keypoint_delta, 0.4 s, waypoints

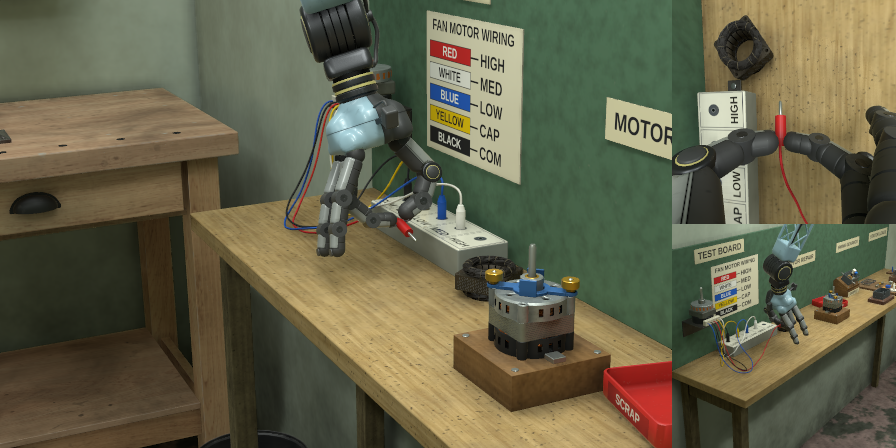R 72 446 1463, 28 93 -23, -92 20 -33, 4, tips 0 -18 158, 30 100 174, 0 10 161, -30 102 173. Camera 522, -1 29 96, 100 3 0

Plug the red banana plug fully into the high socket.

R530476467505502554513505564t500515492i500496501m500478486r500494503
